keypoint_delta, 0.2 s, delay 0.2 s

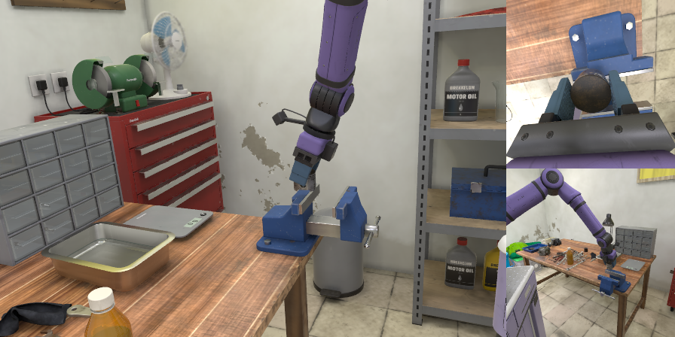R 90 296 911, -33 93 17, 43 -1 90, 48. Camera 480, -2 29 96, 100 8 0

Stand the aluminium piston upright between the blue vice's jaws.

R548502516504500504491500488
